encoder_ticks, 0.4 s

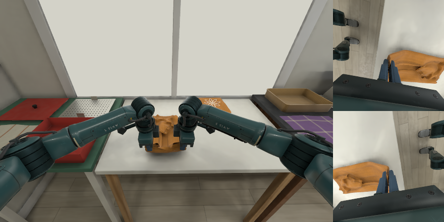R joints 69 21 -75 81 -115 88 147, 529 -67 891, 12 5 -99, -99 -1 -12, 5. L joints 67 20 -73 81 -117 90 147, 527 69 889, 11 -3 -99, 99 1 11, 5. Torso joints 413. Base. Head 0 35. Camera 117 0 1358, 82 0 -57, 0 -100 0
2828,2282,1199,2975,740,3048,3719,5,2812,2276,1217,2973,722,3072,3724,5,413,0,0,2048,2047,2447

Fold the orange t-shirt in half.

2829,2279,1200,2967,744,3049,3714,2,2812,2274,1217,2968,723,3072,3721,3,413,37,1,2048,2048,2447
